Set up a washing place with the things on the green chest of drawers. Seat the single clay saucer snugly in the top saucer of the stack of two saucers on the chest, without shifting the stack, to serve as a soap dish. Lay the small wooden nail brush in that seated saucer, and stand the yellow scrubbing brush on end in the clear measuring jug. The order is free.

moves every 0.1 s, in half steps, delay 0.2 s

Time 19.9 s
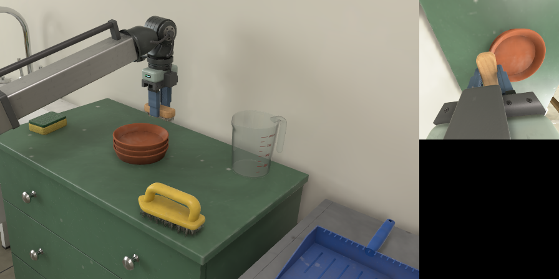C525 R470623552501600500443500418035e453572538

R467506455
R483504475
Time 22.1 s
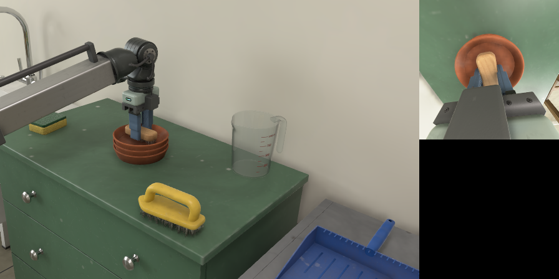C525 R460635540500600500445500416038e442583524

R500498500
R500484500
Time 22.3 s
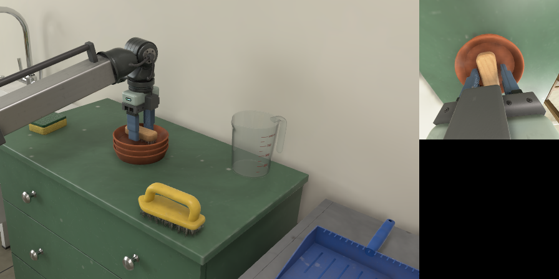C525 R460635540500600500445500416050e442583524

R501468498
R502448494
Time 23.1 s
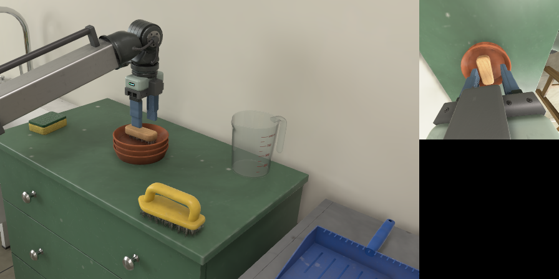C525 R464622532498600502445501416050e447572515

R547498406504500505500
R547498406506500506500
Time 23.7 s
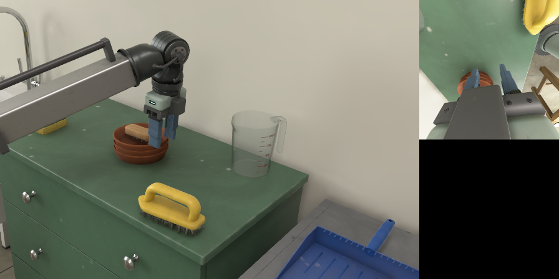C525 R478621503493599508445503416047e462571485

R546498408504500505500
R547496406505500503500
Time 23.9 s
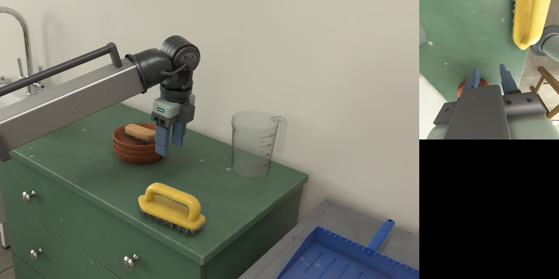C525 R483621492491599510445503417047e467571475

R545496410507500504500
R546496404506500506500
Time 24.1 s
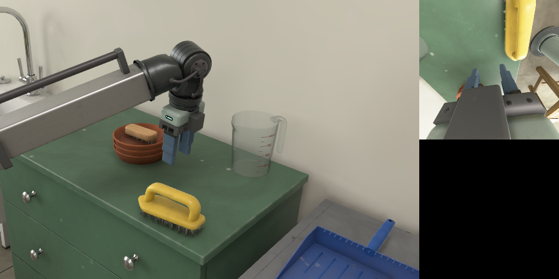C525 R488621482489599511445503417047e473571465

R545498410504500505500
R540498416504500505500
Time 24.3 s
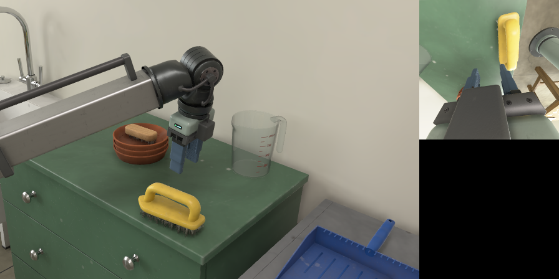C525 R491620475488598513445505417047e478571455

R534498429
R529500445503500502500
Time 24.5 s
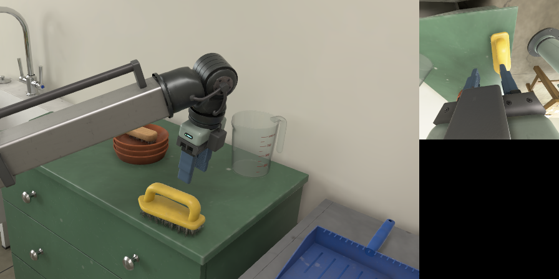C525 R497620463486598516445505417047e483571446

R518500464
R509500482
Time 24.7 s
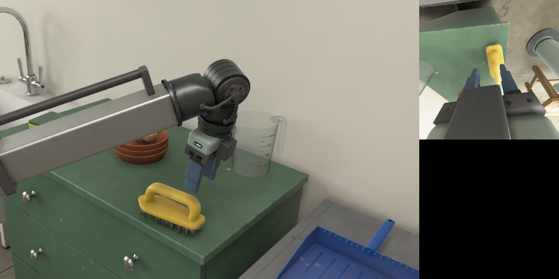C525 R501620455484597517445505417047e487571438

hold
R501500498
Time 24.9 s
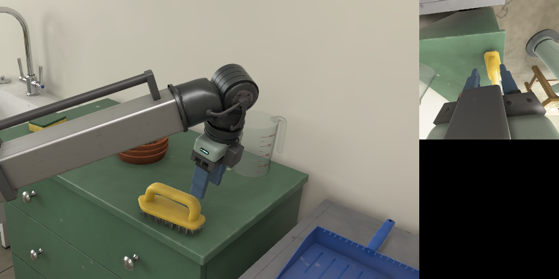C525 R503620451484597518445506417047e490571434

hold
hold
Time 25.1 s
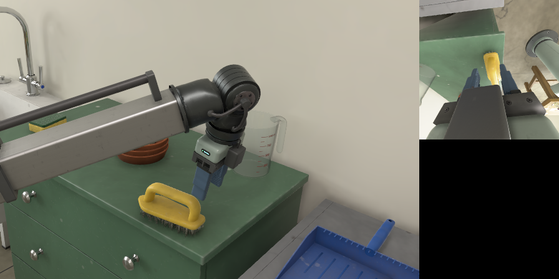C525 R504620450484597518445506417047e490571433

hold
R496512502499500502500
R492524505498500503500
R491534506499500504500
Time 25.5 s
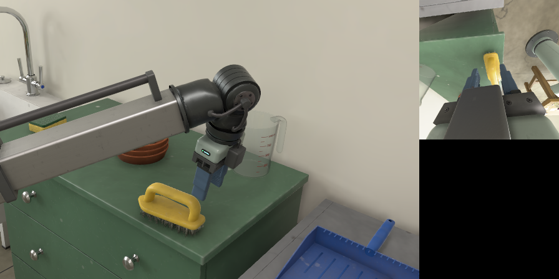C525 R504620450484597518445506417047e490571433

R491536506499500504500
R491536506498500503500
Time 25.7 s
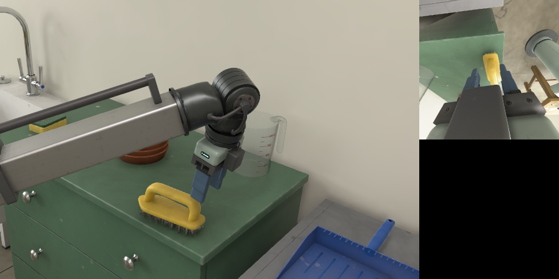C525 R503622450483597517445505417047e490573434

R490534505498498503500
R491534503499498504500
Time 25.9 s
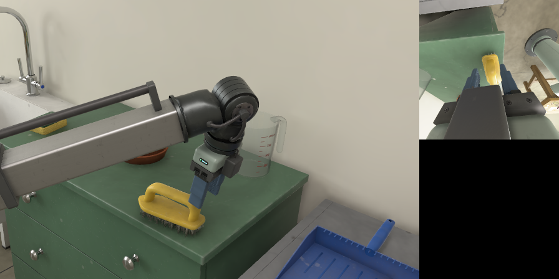C525 R502626451481597517445504417047e490577434

R492534505498500506500
R492530505
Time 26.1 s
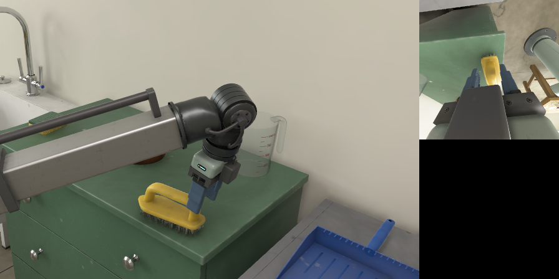C525 R501629452480597516445503417047e489580435

R492524505499498502500
R494514501499498502500
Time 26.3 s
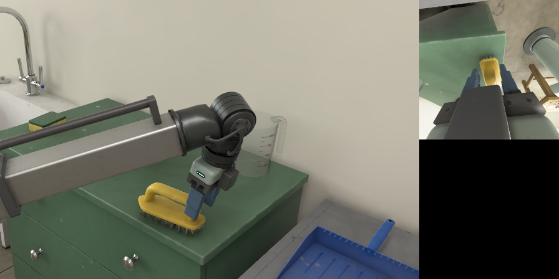C525 R500633452478596516445501416047e490584436

hold
hold
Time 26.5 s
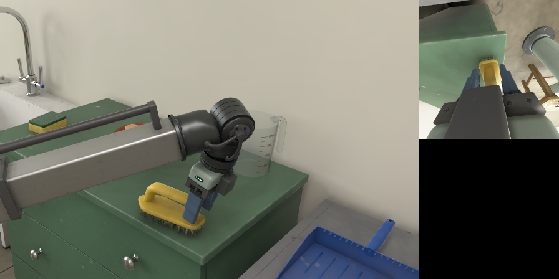C525 R499635452477596515445500416047e489586436

hold
hold
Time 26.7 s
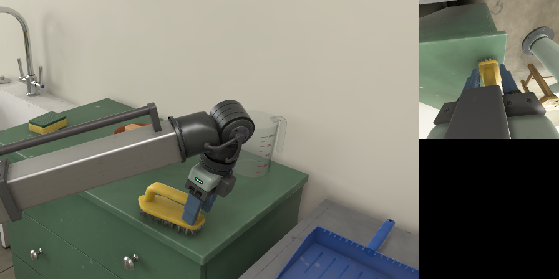C525 R499636453477596515446500416047e489587437

R500500500500500500460
R500500500500500500460
R500500500500500500460
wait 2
R500500500500500500461
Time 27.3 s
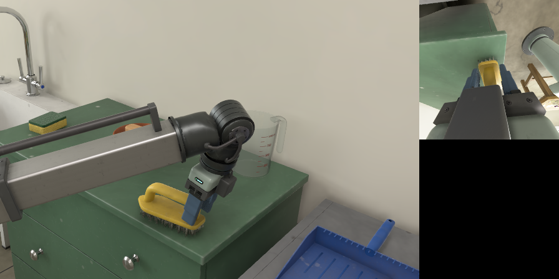C525 R499636453476596515446500416047e489587437

hold
hold
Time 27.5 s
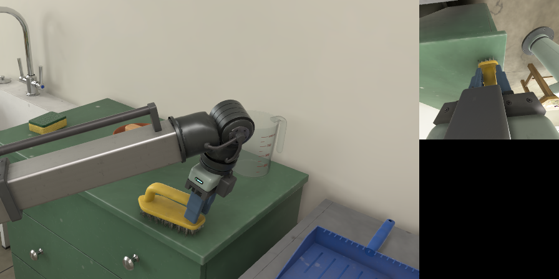C525 R499636453476596515446500416026e489587437

R502492501
R502478501501502498500
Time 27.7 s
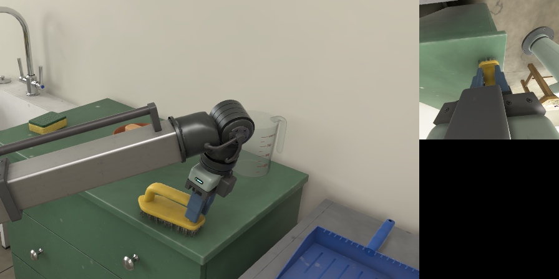C525 R499636453476596515446500416026e489587437

R505456508498500492500
R509436520495500485500
